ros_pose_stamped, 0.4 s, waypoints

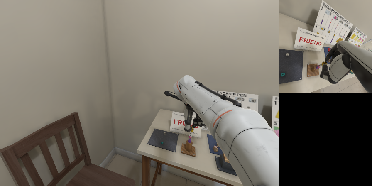R 604 -75 144, -2 0 -100, 65 -76 -1, 6, tips 24 47 154, 25 86 157, 9 62 105, -14 57 93, -30 56 84. Base. Camera 34 164 540, 94 8 -32, 8 -100 0
pose: {position: {x: 0.6037, y: -0.0748, z: 0.1438}, orientation: {x: -0.939, y: -0.344, z: 0.011, w: 0.004}}
gripper: {position: 0.0056}
thumb: {thumb_x: 0.0239, thumb_y: 0.0472, thumb_z: 0.1542}
index: {index_x: 0.0250, index_y: 0.0865, index_z: 0.1569}
middle: {middle_x: 0.0091, middle_y: 0.0618, middle_z: 0.1046}
ring: {ring_x: -0.0140, ring_y: 0.0572, ring_z: 0.0931}
little: {little_x: -0.0302, little_y: 0.0559, little_z: 0.0839}
base: {forward: 0.0000, left: 0.0000, turn_left: 0.000}

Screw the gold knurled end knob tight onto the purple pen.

pose: {position: {x: 0.6049, y: -0.0757, z: 0.1450}, orientation: {x: -0.808, y: -0.589, z: 0.001, w: 0.002}}
gripper: {position: 0.0055}
thumb: {thumb_x: 0.0239, thumb_y: 0.0473, thumb_z: 0.1542}
index: {index_x: 0.0246, index_y: 0.0860, index_z: 0.1567}
middle: {middle_x: 0.0089, middle_y: 0.0622, middle_z: 0.1053}
ring: {ring_x: -0.0141, ring_y: 0.0572, ring_z: 0.0936}
little: {little_x: -0.0296, little_y: 0.0551, little_z: 0.0846}
